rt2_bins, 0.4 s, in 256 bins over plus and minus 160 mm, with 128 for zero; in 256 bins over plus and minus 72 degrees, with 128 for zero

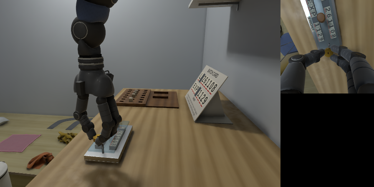R 108 -647 886, 0 1 -100, -29 -96 -1, 15, tips 0 -18 176, 15 19 178, -15 19 178. Base. Camera -298 -849 1122, 94 19 -27, 19 -98 -1

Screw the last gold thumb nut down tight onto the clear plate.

0 129 128 127 128 128 128 254 128 128 128 128 128 128 128 128 128 128 128 128
